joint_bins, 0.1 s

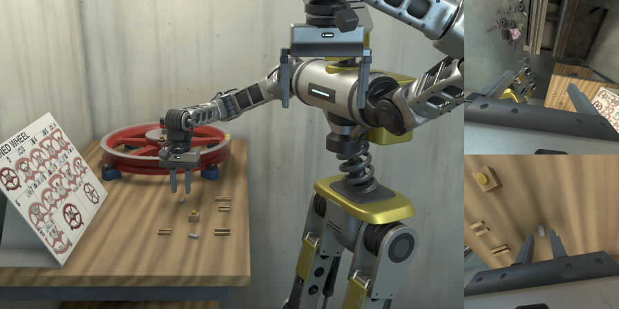R joints 36 57 -44 111 -115 96 -15, 391 -289 44, 0 0 -100, 83 -55 0, 30. L joints 161 60 -126 95 -56 115 -85, 340 350 433, 0 0 -100, 89 -46 0, 110. Torso joints 465. Base. Camera 799 1035 616, -38 -87 -32, -92 40 -1

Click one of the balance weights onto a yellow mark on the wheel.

125 127 126 126 125 124 127 70 128 128 128 128 128 128 128 255 128 128 128 128
